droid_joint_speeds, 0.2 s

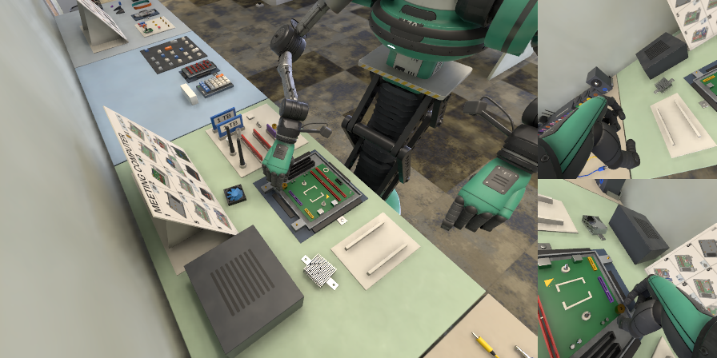R joints 34 32 -57 97 23 -59 36, 493 -66 32, 2 -1 -100, 94 35 1, 12, tips 15 28 124, 15 66 126, 7 44 74, -10 41 65, -21 39 59. L joints -6 57 12 129 49 -79 26, 414 329 214, 1 0 -100, -100 2 -1, 24, tips 17 -20 107, 16 -74 108, 6 -44 74, -10 -40 66, -21 -39 59. Torso joints 382. Base. Camera 846 295 703, -39 -47 -79, -72 69 -5

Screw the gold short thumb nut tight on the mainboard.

[0.04, 0.01, 0.03, 0.09, 0.04, -0.11, 0.00, 0.88, 0.000, 0.000, 0.000, 0.000, 0.000, 0.000, 0.000, 0.000, 0.000, 0.000, 0.000, 0.000, 0.000, 0.000, 0.000, 0.00, 0.00, 0.00, 0.00, 0.00, 0.00, 0.00, 0.74, 0.000, 0.000, 0.000, 0.000, 0.000, 0.000, 0.000, 0.000, 0.000, 0.000, 0.000, 0.000, 0.000, 0.000, 0.000, 0.000, 0.000, 0.000, 0.00]
